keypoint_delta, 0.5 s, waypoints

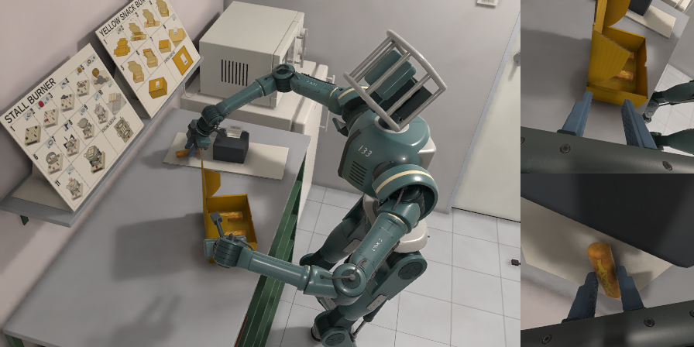R -212 1273 1641, -44 89 15, 35 32 -88, 27. L -51 1133 1042, -9 64 76, 99 -4 15, 40. Base. Camera 1308, 3 64 77, 100 -5 0

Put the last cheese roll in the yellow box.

R504470491501501496498498504 L500500500
